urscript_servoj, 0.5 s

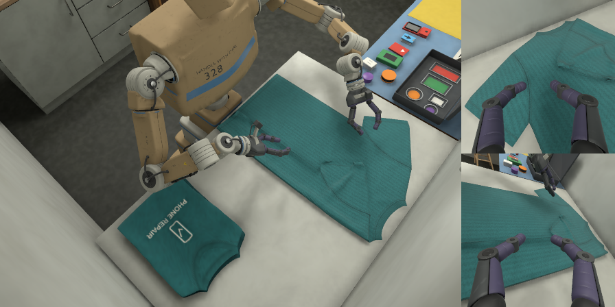R joints 37 34 -24 125 -70 -21 144, 416 -79 122, 42 76 -49, 90 -29 32, 42, tips 0 -30 146, 0 29 146. L joints 54 37 -45 94 -48 -35 165, 595 191 76, 71 -36 -61, -48 -88 -5, 39, tips 0 28 146, 0 -28 146. Torso joints 425. Base. Camera 746 -611 1163, -37 33 -87, 74 66 -6
servoj([0.6419, 0.5951, -0.4215, 2.1789, -1.2162, -0.3647, 2.5079]) # right
rq_move(170) # right
set_thumb([0.000, -0.030, 0.146]) # right
set_index([0.000, 0.029, 0.146]) # right
servoj([0.9383, 0.6434, -0.7925, 1.6421, -0.8414, -0.6087, 2.8730]) # left
rq_move(175) # left
set_thumb([0.000, 0.028, 0.146]) # left
set_index([0.000, -0.028, 0.146]) # left
set_torso([0.425])
set_base([0.000, 0.000, 0.0000])

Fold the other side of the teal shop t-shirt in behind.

servoj([0.6947, 0.4935, -0.6023, 2.2083, -1.2302, -0.3262, 2.6057]) # right
set_index([0.000, 0.030, 0.147]) # right
servoj([0.8607, 0.5389, -0.4378, 1.4747, -0.9915, -0.8225, 2.7819]) # left
rq_move(171) # left
set_thumb([0.000, 0.029, 0.146]) # left
set_index([0.000, -0.029, 0.147]) # left
set_torso([0.424])
set_base([0.000, 0.000, 0.0001])
